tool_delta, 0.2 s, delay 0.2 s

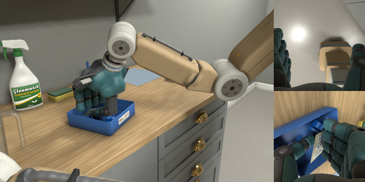R -145 314 695, -39 84 37, -62 -54 57, 17, tips 0 -24 180, 43 19 183, 14 19 183, -14 19 183, -43 19 183. L -123 394 112, 0 100 0, -3 0 100, 156, tips 0 97 180, 43 -93 183, 14 -93 183, -14 -93 183, -43 -93 183. Camera 382, -1 36 93, 100 3 0

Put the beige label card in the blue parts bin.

R500492480500500500543t500478500i500522500m500522500r500522500l500522500 L500500500500500500500
